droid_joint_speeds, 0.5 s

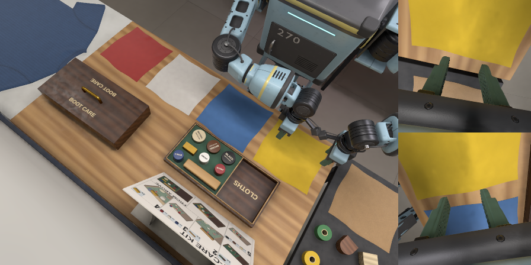R joints 98 -7 -89 87 -101 91 4, 377 124 114, 1 0 -100, 100 -1 1, 46. L joints 103 68 -94 125 82 -84 -32, 380 309 117, 0 1 -100, -100 1 0, 45. Torso joints 466. Base. Camera 926 45 969, -37 -19 -91, -56 82 6

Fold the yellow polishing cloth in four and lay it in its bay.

[-0.19, -0.02, -0.19, -0.11, -0.17, -0.19, -0.05, 0.58, -0.27, -0.07, -0.11, -0.12, -0.28, 0.24, 0.01, 0.59, 0.000, 0.000, 0.001, 0.000]
